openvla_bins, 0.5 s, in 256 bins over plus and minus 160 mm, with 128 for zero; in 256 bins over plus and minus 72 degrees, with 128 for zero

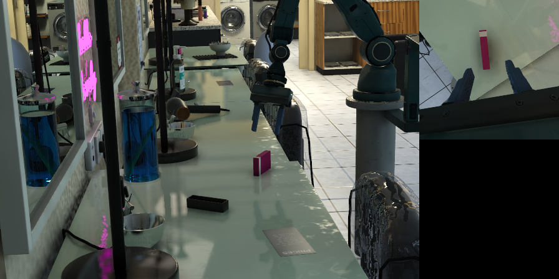R 159 -31 1982, -19 98 -10, -94 -14 32, 56. Camera 1309, -4 -97 -24

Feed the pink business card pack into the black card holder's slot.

127 141 124 125 135 126 129
